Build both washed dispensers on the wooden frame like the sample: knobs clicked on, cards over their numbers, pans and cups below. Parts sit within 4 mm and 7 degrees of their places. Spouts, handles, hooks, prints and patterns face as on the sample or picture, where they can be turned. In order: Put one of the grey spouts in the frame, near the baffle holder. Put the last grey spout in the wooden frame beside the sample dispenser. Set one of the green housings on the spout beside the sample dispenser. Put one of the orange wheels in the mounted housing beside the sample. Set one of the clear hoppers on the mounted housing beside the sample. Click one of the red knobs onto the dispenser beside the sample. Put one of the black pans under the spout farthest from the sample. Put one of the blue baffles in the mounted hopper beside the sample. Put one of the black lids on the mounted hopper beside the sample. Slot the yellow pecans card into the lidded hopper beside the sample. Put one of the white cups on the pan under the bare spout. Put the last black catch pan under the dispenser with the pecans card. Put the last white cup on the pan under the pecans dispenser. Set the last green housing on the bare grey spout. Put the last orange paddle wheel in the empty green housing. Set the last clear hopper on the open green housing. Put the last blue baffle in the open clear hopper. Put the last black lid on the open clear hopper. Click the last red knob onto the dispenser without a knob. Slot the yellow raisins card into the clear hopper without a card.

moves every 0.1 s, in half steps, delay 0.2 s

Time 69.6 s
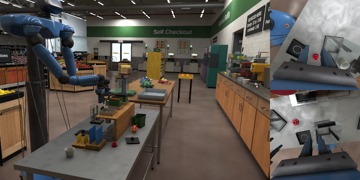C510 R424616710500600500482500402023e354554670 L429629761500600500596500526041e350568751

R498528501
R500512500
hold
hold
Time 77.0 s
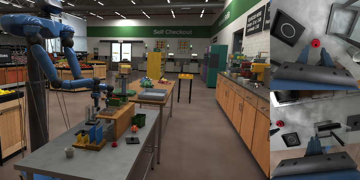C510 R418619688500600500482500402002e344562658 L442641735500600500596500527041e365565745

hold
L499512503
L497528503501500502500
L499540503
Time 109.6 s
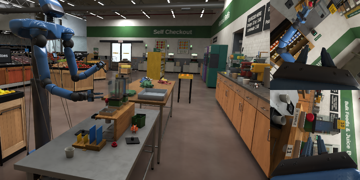C510 R434589685592499539486406531020e308568690 L407535768503507400562421496043e338568804

R505488526471478491500
R501490523470478491500
R500492519470478493500
R500494519470478493500
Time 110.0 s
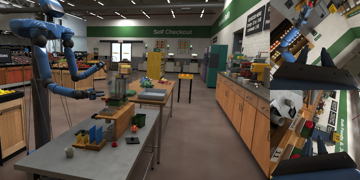C510 R435587692583504556472417549020e313567688 L408535768503507400562421496043e338568804

R500494517470478493500
R497494516470476493500
R496496514470478493500
R494498515470478493500
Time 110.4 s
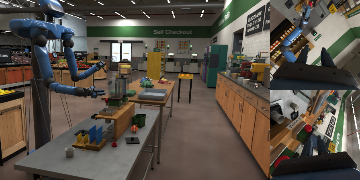C510 R435586696574513566460430559020e317566686 L407535768503507400562421496043e338568804

R493498515470476493500
R494498513470476493500
R492500513472478493500
R492498513472478493500
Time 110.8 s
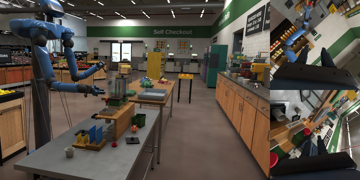C510 R433585699561527574444449565020e323565684 L407535768503507400562421496043e338568804

R490500514472476493500
R492500513474476492500
R493498511479482495500
R494498506486488496500
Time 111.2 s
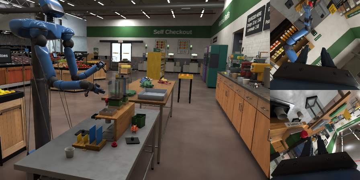C510 R431585702550540577430466563020e327563684 L407535768503507400562421496043e338568804

R497498503493494498500
hold
hold
hold
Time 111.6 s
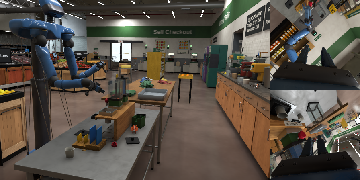C510 R431585703546544577426472561020e328563684 L408535768503507400562421496043e338568804

B500498500
B501494500
B503487500
R499500496 B504479500
B505471501
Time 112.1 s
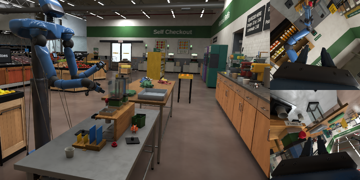C510 R431585701547544577426472561020e328563681 L407535766503507400562421496043e338568801

L499498492502500499500 B506465501
B508459501
B509454500
B510449501
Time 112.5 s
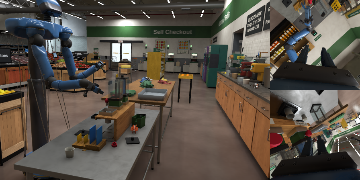C510 R430585688546544577426472561020e327563671 L407535753503507400562421496043e338568791

B510444501
B511440501
B512437501
B513434501
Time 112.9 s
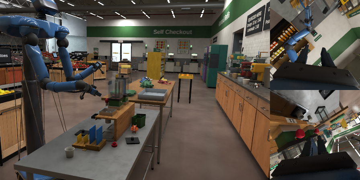C510 R428585662546544577426472561020e325563641 L405535727503507400562421496043e336568762

B513432501
B513431501
B513430501
B513430501
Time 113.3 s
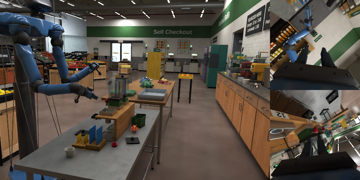C510 R427585635546544577426471561020e324563619 L403535700503507400562421496043e334568739

B512431501
B512433501
B512436501
B512439501
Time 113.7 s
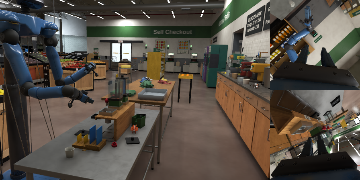C510 R425585601546544577425471560020e322563580 L401535665504507400562421496043e332568701

B511443501
B510447501
B509452501
B508458501
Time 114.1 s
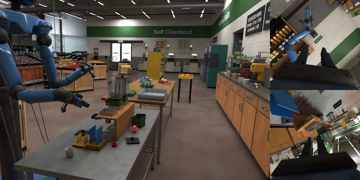C510 R424585575545544578425471560020e321563555 L400535640504507400562421497043e331568675

B506464500
L499500504 B505470500
B504477500
B503484501
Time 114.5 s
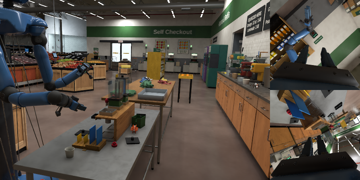C510 R423585560545544578425471560020e321563541 L399535624504508400562421497043e330568662

B502491500
hold
hold
hold
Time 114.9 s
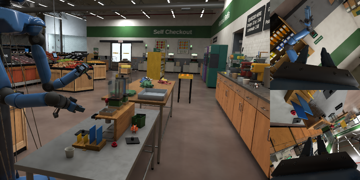C510 R423585554545544578425471560020e320563533 L399535618504507400562421497043e329568654

hold
hold
hold
R499502498 L499502498
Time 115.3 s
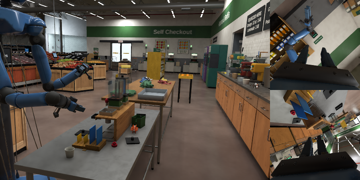C510 R423585555545544577425472560020e320563533 L399535619504507400562421497043e329568654

R500510500e500510500 L500510500e500510500
R501522502e500524500 L501522502e500524500
R501534502e500536500 L501534502e500536500
R500544500e500540500 L500546500e497540499
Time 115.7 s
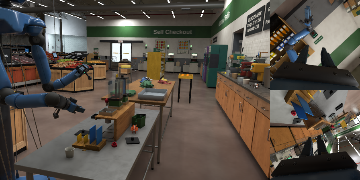C510 R423588554545544578425472560020e320565533 L399538619504507400562421497043e329570654

R500552500e500542500 L500552500e495542497
R499546498e500542500 L499546498e497542499
R500540500e500542500 L498540501e500542500
R498540501e500542500 L498540501e500542500
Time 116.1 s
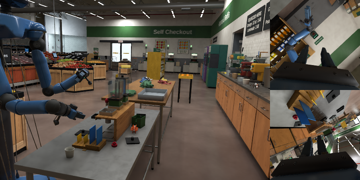C510 R423597554545544578425471560020e320572533 L399547619504507400562421497043e329577653

R498542501e500542500 L500542500e500542500
R500540500e500542500 L500540500e500542500
R500540500e500542500 L500540500e500542500
R500540500e500542500 L500540500e500542500
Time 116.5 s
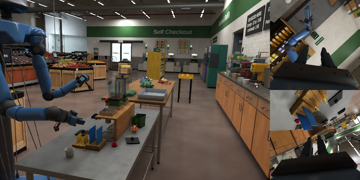C510 R423606554545544578425471560020e320581533 L399557619504507400562421497043e329586653

R500540500e500542500 L500540500e500542500
R500538500e500542500 L500538500e500542500
R500534500e500542500 L500534500e503540501
R500526500e500538500 L500526500e505538503
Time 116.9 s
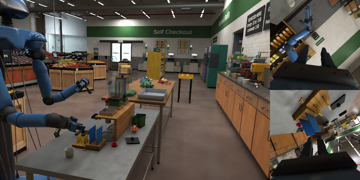C510 R423616554545544578425471560020e320590533 L399566619504507400562421497043e329595653

R500512500e500522500 L498514501e504522501
hold
hold
L500500500
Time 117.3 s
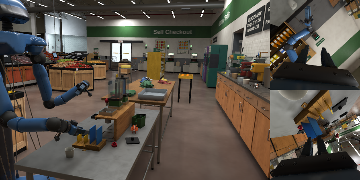C510 R423620554545544578425471560020e320598533 L399570619504507400562421497043e329603654

hold
R500502500 L500500500500500500475
R502500506498498501500 L502504506501498502500
R506498513494494500500 L505510515499492504500
R514492523485486501500 L507518529499486509500
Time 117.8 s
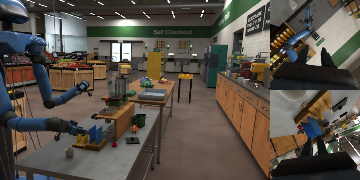C510 R423620554545544578425472560020e320598533 L399570619504507400562421497043e329602654

R519488534481480500500 L512526542498482513500
R527484537477478499500 L515536554497476518500
R534484539474476498500 L517542564498472520500
R538480538473476494500 L517544570499472521500
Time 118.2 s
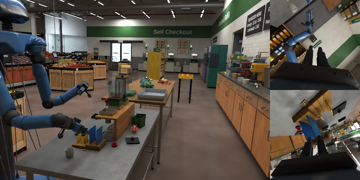C510 R426618559538551577420477555020e327595534 L401574625513507401567425503018e326603654

R541480535473476494500 L515546573499472521500
R543486530473476494500 L512548576499470521500
R547490527473476494500 L511548578497470522500
R545498521472478497500 L510548581497472522500
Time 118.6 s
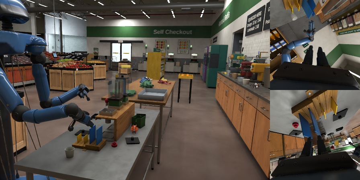C510 R435614568525567570409491541020e344585537 L405585642535510407576438522018e321604653

R541504516472480499500 L509548585499472523500
R531510511477484501500 L508548588499472523500
R519510506484488501500 L506550590499472523500
R509506501492494501500 L503550592499472523500
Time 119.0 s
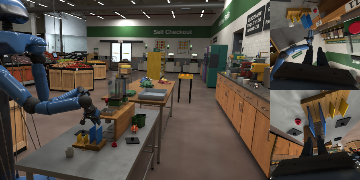C510 R444614572517578560404499528020e355576540 L406594658550514415578451538018e320604654

R502502499 L501548594499472523500
L500546597497472524500
L500546597497472524500
L498546595499472523500
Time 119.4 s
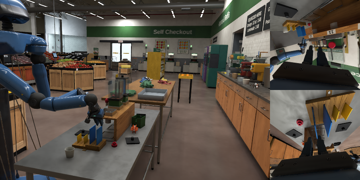C510 R447616573513583555402500522020e359571542 L407607681565525428575467557018e322603660

L495544594499472523500
L494544592497470522500
L492544591499470521500
L489544590499470521500
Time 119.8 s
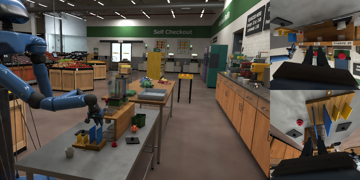C510 R447616573513583555402500522020e359571542 L407617702574536443566481573018e324601667

L487542588499470521500
L485544589499470521500
L482546588499470521500
L480546587500468519500
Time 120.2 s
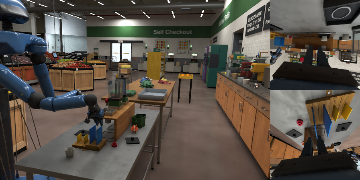C510 R447616573513583555402500522020e359571542 L404625720578545457552491585018e325600672

L481548584502468518500
L484546575502472518500
L489542563501476516500
L499536542502482512500
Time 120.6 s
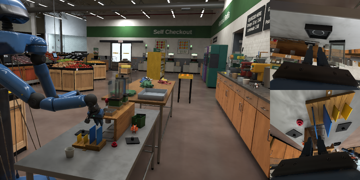C510 R447616573513583555402500522020e359571542 L400637741578558477529499596018e326597681

L507530523502490506500
L509518508501496504500
L503506503501498502500
hold
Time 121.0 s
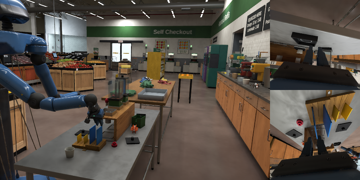C510 R447616573513583555402500522020e359571542 L400644749576564485519500598018e327596683

hold
hold
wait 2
R496512499498502501500 L512508492
R494526500 L523518486
